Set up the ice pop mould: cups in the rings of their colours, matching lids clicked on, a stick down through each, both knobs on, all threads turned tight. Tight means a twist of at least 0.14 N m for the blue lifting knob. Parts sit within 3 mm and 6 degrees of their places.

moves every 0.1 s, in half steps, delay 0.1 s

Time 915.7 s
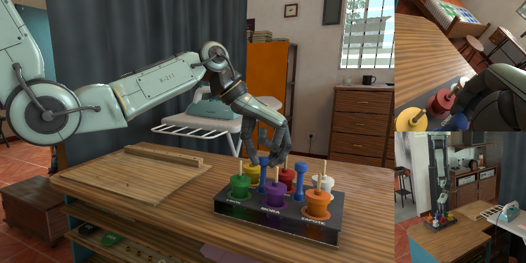C514 R539557405502600498599498487017t512538647i531572649m508575650r486552567e437519359

R501498498499510502500
R501498498499520502500t517524492i498491497
R501498498500532500500
R501498498500542500500t518524492
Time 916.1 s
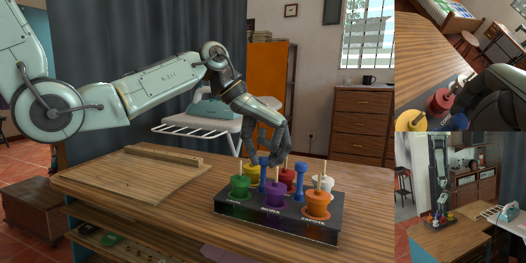C514 R539557405501600498597498478016t513538647i531572649m507575649r486552567e438518360

R501498498499540502500
R501498496499530502500t519524492
R501498498500518500500
hold
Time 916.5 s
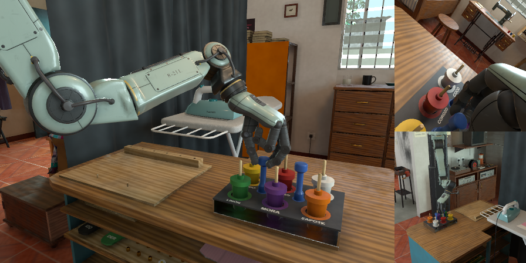C514 R539556404501600498589499455016t513538647i532572649m507573649r486552567e442516364

hold
R502500501499514502500t520524492i496490497
R502500501499524502500
R500500500500528500500
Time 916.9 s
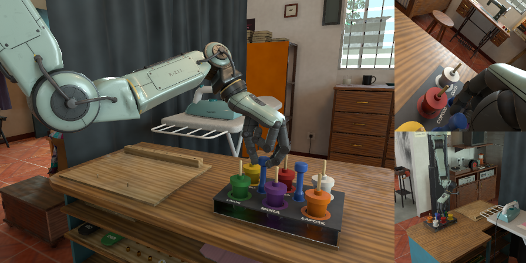C514 R539556404500600498586499449016t515538648i532572649m507574649r486552567e443515365

R501500498498528499500
hold
R501500498500508500500
hold
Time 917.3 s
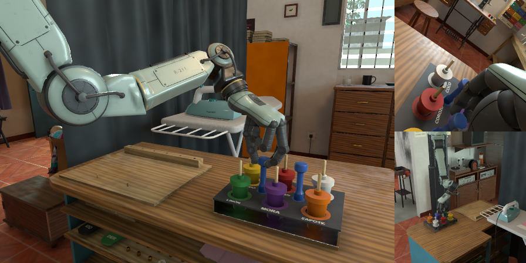C514 R539556404501600497579498438017t515537648i531573649m507573649r486552567e445513369

hold
R500500500499514502500
R500500500499524502500
R500500500500528500500i497488496
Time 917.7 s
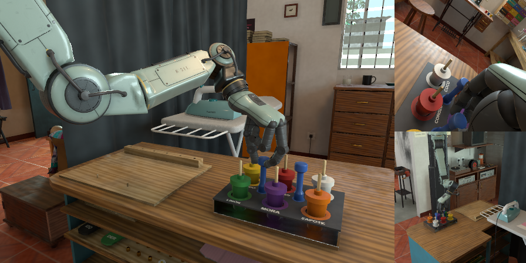C514 R539556404500600498575498434017t516537648i531573649m507574649r486552567e446513369

R501500498500526500500
R499500497499518502500
hold
Rt504522492i498491496
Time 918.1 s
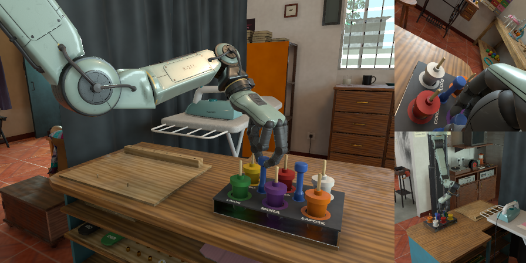C514 R540556405500600498565499424013t529540648i530571649m507574649r486552567e450510373

Rt497517494
Rt495510497i499494498m501490496
Rt498503499i499498500m500497499
R495496496500500500500t500499500i500500501m500501500
Ri500501500
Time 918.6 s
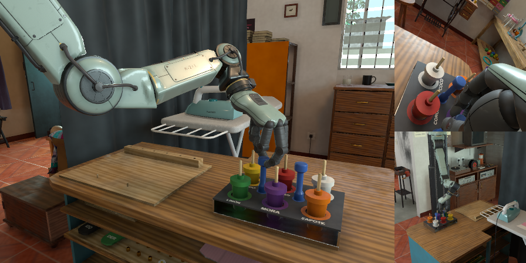C514 R540556405499600498564499423009t534545646i530571649m507574649r486552567e450510373

R495498496500498500500t499499500m500501500
R494498498500488500500t499499500i499501499
R496498499500474500500t498496500i499502499m500503499
R496500499500460500500t498495501i499503500m500503500
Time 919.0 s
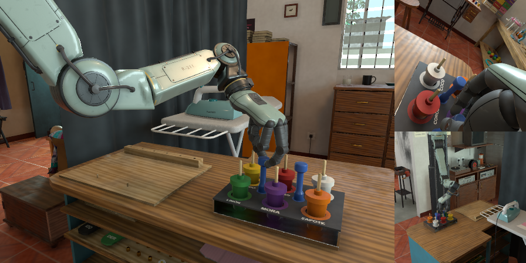C514 R539556405500600498569498427013t535543646i530574649m507576649r486552567e449511372

R496500499500448500500t498496500
R498500499500442500500t498497500i500501500m500500501
R499500497500440500500t499500500m500499500
R499500497500442500500t500501500
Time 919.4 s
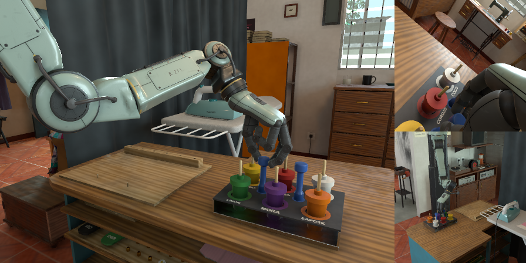C514 R539556404500600497591499459020t533538646i530576649m507578649r486552567e443516365

R500500500501444498500i500499500
R500498500503454499500
R498498499502468501500t500501500
R500500500500482500500t500502500
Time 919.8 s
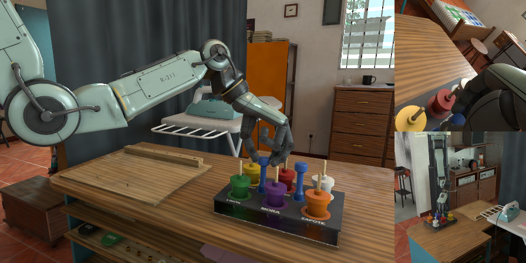C514 R539556404501600498600499495019t534539647i530576649m507578649r486552567e437519358

hold
Rt500501500i500498500
hold
Rt485494502i501502501m502500501r500497513
R500502500m502497501
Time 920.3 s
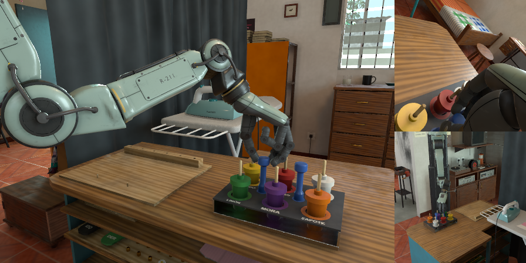C514 R539556404501600498600499500018t534539647i530576650m507578649r486552567e437519357

R500504500
Ri500501500m500495500
Rt499502500i500498500m500499500
Rt500509498i499495499m499496498r500500498
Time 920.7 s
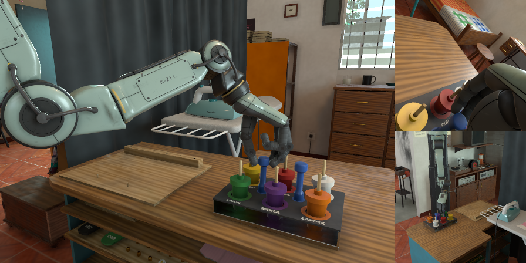C514 R539556404501600498600499500024t520533649i531578650m508575650r486549580e437519357

R500500500500502500500t501513497i499493498m499495497r500500496
R500500500500512500500
R500500500500526500500t501513496i499494498m500494497r500500496
R500500500500540500500t502516495i499494498m500493497r500500497
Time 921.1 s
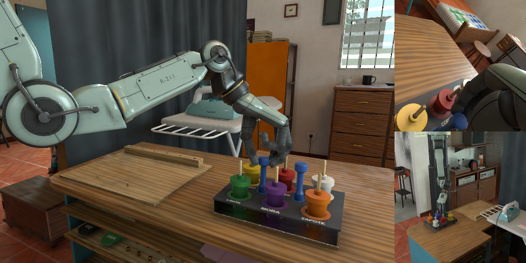C514 R539557404501600498600499493020t519536648i531575649m508574649r486549576e437519357

R500498500500552500500t503517495i499493498m500492497r500500497
R500498500500558500500t505519495i499492498m500490497r500501497
R500498500500556500500t507521494i498491497m499489496r500501497
R501498498498546499500t510523493i498491497m499487495r500501497
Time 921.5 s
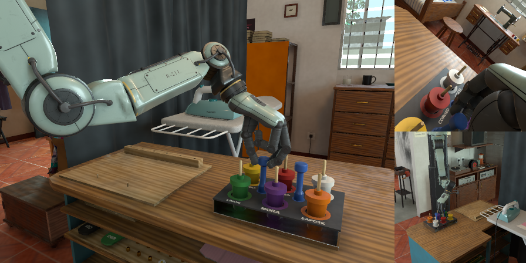C514 R539557404501600498590499456018t513537648i531573649m509575650r486549572e441517363

R501498498498534499500t512523493r500501497
R499498497499518502500t514523493r500501497
R498498499499506502500t515523493r500501498
hold
